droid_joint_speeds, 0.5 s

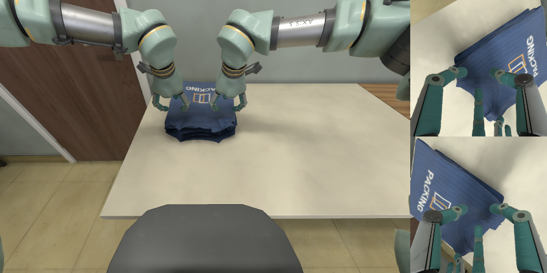R joints 119 21 -109 97 -111 87 50, 569 -73 938, 38 0 -93, -93 1 -38, 48, tips 0 -32 146, 28 16 147, -27 16 146. L joints 125 23 -119 99 -103 77 49, 570 104 938, 38 0 -92, 92 -2 38, 47, tips 0 32 147, 28 -16 147, -27 -15 146. Torso joints 207. Base. Head 0 45. Camera 107 0 1245, 70 0 -71, 0 -100 0

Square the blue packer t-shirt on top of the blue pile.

[0.00, 0.01, 0.00, 0.03, -0.01, 0.00, 0.02, 0.79, 0.000, 0.024, 0.000, -0.020, -0.012, 0.000, 0.020, -0.011, 0.000, -0.01, 0.00, 0.00, 0.03, -0.02, -0.01, 0.03, 0.79, 0.000, -0.025, 0.000, -0.022, 0.013, 0.000, 0.020, 0.011, -0.002, 0.000, 0.000, 0.000, 0.000, 0.00, 0.00]
